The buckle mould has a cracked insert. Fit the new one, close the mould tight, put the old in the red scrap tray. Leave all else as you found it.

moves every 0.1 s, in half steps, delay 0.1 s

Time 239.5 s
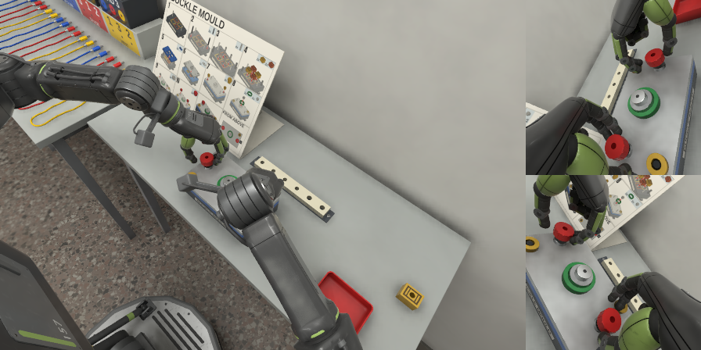C555 R499640329500600500526500597037t515527624i523581625m506575625r490540565l479539559e531620244 L472640358500600500400500493029t516478624i523433625m506434625r490460565l479461558e374602375

Rm500492498r500500497l501501497 Lr500500497l501499497
R499496502502490499500t502519494i500493499m500493498r500500497l501500497 L498498499500490500500t501484496i499512497m499512496r500500497
R499496504502476499500i500495500m500494499r500500497l500500498 L498496499500474500500r500500497l500500498
R501494504502466501500t502518495r500500497l500500498 L499496498500464500500r500500497l500500498
R501490504502462501500t501519494r500500497l500500498 L497494497500462500500l500500498
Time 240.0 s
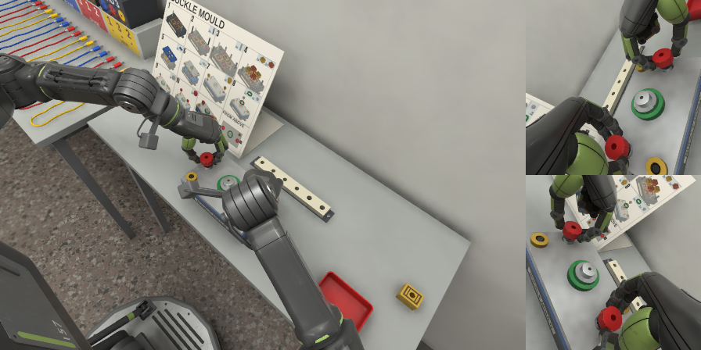C555 R499640328500600500512500599025t517529624i523571625m506568623r490540561l479540555e532619242 L472640358500600500403500478024t516475623i524436625m505436625r490460560l479461555e375602375

R499488504502462501500l500501498 L496492499500462500500r500499497l500499498
R497484505502462501500t497520493r500501497l500501498e502496499 L496490499500462500500
R497480505502470501500 L497484497500470500500
R497474505502480499500l500501499 L497480497500482500500m500510497r500499498l500499498
R497474503502490499500t499518494r499501499l500501499 L496478499500492500500
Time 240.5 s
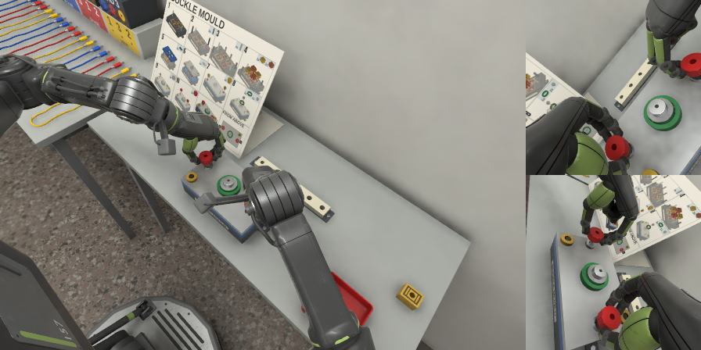C555 R499638329500600500485500599025t516531623i523572625m506570624r491541557l479541552e533618240 L472638358500600500412500452024t516475624i524436625m505436625r490459558l479460552e379602375

R498476501500496500500t500517495i499493498m500489497 L498478499
R498484499t500510498i499495499m501490498r499501499 L501482498t501483495i498509497r499498499l500499500
R499490498r500502499
Rm500492498
Rt500513496
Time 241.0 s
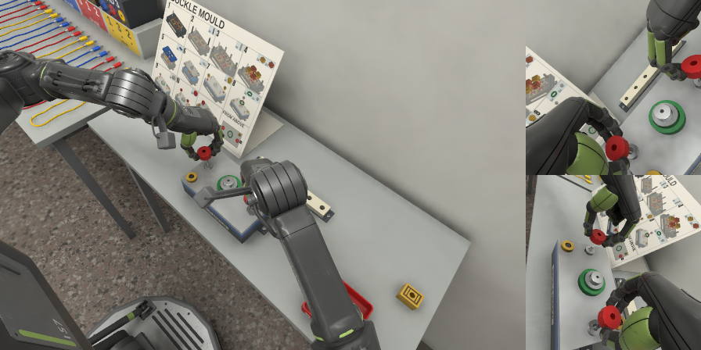C555 R499634329500600500482500598025t515531624i523572625m506571625r490543556l478542551e534615242 L472634358500600500413500450024t516476623i523436625m505437625r490457556l478458551e380600376

hold
R512498495500506500500 L492498508
R530498489500516500500 L480498522
R548496483500524500500 L467498539
R561496481500530500500 L455498553e435490498
